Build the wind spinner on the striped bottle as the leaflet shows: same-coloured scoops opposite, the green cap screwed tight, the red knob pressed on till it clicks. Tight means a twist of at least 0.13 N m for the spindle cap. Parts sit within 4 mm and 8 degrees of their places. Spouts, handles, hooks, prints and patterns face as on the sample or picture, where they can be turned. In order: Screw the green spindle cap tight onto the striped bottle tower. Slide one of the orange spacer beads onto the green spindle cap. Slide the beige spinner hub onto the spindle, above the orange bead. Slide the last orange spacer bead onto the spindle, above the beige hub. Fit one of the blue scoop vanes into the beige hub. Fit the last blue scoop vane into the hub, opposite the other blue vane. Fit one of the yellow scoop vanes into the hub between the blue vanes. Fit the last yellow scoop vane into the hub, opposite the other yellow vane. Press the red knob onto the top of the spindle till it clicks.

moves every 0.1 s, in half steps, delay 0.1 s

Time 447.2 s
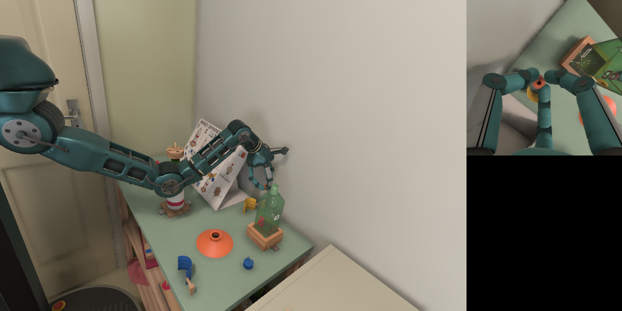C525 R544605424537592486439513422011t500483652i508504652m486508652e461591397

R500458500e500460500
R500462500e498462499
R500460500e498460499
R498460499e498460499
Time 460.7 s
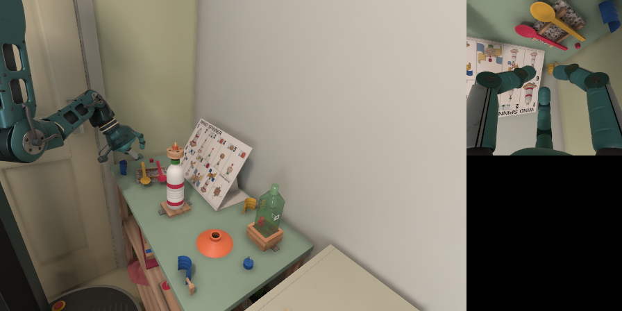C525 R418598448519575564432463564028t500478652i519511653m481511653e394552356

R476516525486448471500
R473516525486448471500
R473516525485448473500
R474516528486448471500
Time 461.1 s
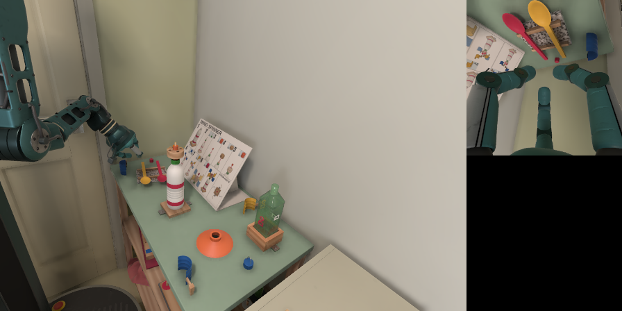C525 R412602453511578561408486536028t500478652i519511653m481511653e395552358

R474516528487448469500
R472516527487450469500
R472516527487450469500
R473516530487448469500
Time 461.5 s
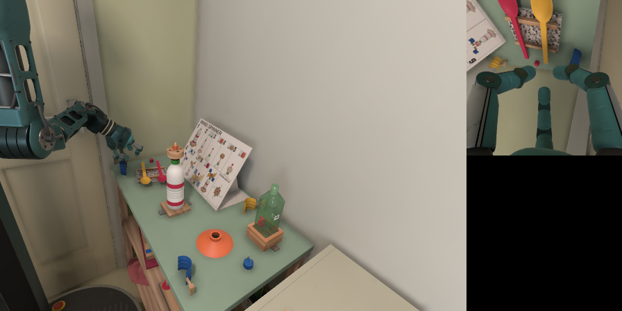C525 R406605459508582556400509500028t500478652i519511653m481511653e395552361

R473518530487448469500
R471518531487450469500
R470518530488450468500
R470518530490448469500
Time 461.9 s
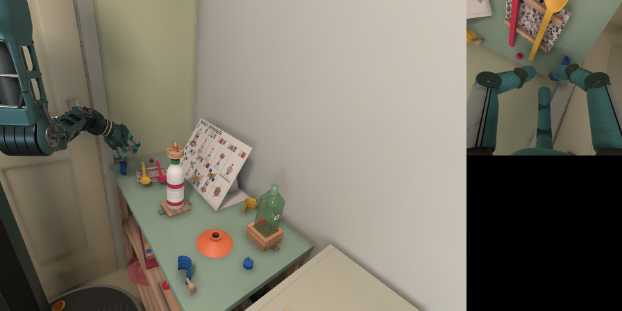C525 R400609465507586550412529463028t500478652i519511653m481511653e394553366

R470518530490448469500
R471518531488450468500
R470520530489450466500
R470522530491450467500
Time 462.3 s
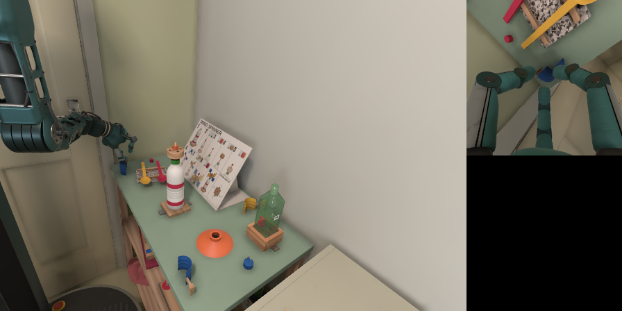C525 R394613471510588546440543432028t500478652i519511653m481511653e393553371

R471522529491450467500
R471520529489450466500
R469520527489450466500
R470520526493452468500
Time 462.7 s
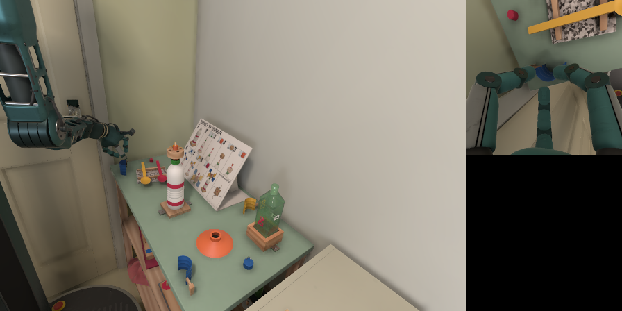C525 R388618477516588544480547414028t500478652i519511653m481511653e392552377

R473520525494456469500
R479516520495464475500
R484512513495474482500
R493506507498486492500
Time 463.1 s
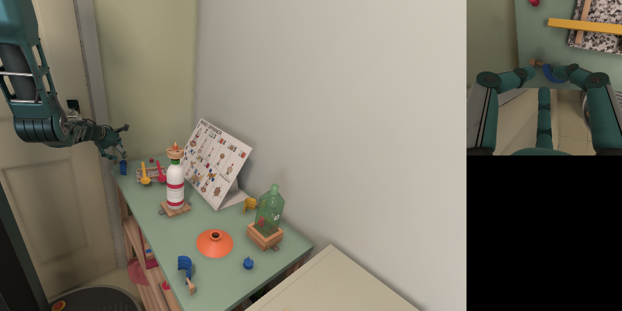C525 R383622481521587545512544411028t500478652i519511653m481511653e390552382

R498502503499494497500
hold
hold
R500484500502506504500t500502500i497498500m503498500
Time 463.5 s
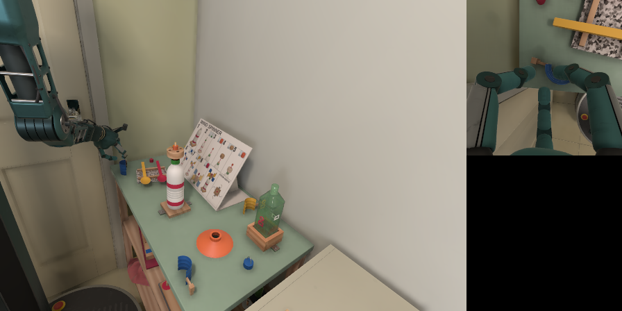C525 R383622482521587546515543411028t500478652i519511653m481511653e390552382

R501472503503514509500t500503499i496498498m504497498
R505472511501520513500t500508497i489494495m511494495
R508484517495524511500t500501500i498499499m502499499
R503512517489522505500t500505498i493496497m507496497
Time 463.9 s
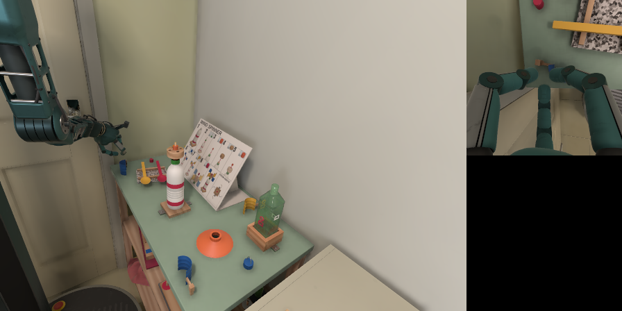C525 R384617483520588543500544410013t500483651i512507650m488507650e390551383

R496542509486518500500t500497502i505503503m495503503
R495558504488510497500
R497558501491504496500t500497502i505503503
R499548497i502501501
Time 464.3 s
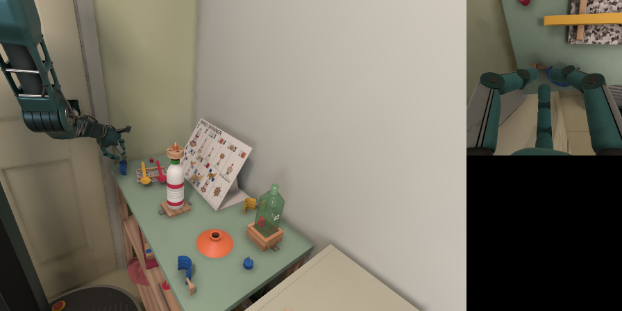C525 R383627485524591534493536407021t500481652i516509652m484509652e386549394

R499534497
R499518497499498502500
R500506500
hold
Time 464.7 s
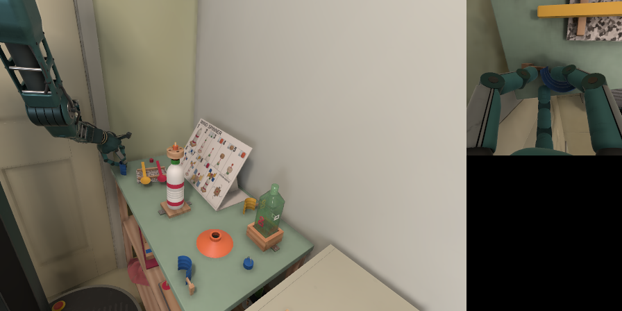C525 R383632484524591533494535407022t500481653i516510653m483510653e385547397

hold
R500500500t500503500i497498500m503498500
R500500500500502500500t500505500i495497500m505497500
Rt500506500
Rt500505500i495497500m505497500
